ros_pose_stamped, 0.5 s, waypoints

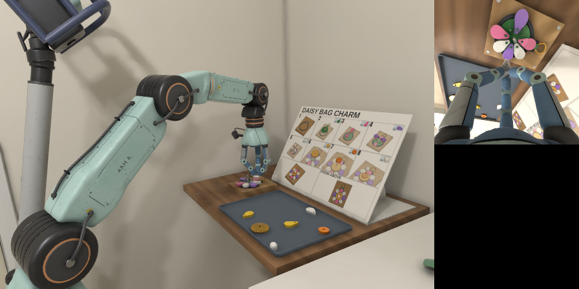R 572 188 81, 0 0 -100, 97 -24 0, 10, tips 0 -13 147, 11 7 147, -12 6 147. Base. Camera 27 -596 390, 45 87 -22, 88 -47 -7
pose: {position: {x: 0.5722, y: 0.1875, z: 0.0810}, orientation: {x: 0.789, y: 0.615, z: -0.001, w: 0.001}}
gripper: {position: 0.0101}
thumb: {thumb_x: 0.0000, thumb_y: -0.0130, thumb_z: 0.1469}
index: {index_x: 0.0107, index_y: 0.0071, index_z: 0.1469}
middle: {middle_x: -0.0118, middle_y: 0.0062, middle_z: 0.1468}
base: {forward: 0.0000, left: 0.0000, turn_left: 0.000}

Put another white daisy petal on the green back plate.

pose: {position: {x: 0.5847, y: 0.2277, z: 0.0816}, orientation: {x: 0.373, y: 0.928, z: -0.003, w: 0.002}}
gripper: {position: 0.0000}
thumb: {thumb_x: 0.0000, thumb_y: -0.0075, thumb_z: 0.1445}
index: {index_x: 0.0040, index_y: 0.0020, index_z: 0.1433}
middle: {middle_x: -0.0047, middle_y: 0.0029, middle_z: 0.1435}
base: {forward: -0.0001, left: 0.0001, turn_left: 0.000}
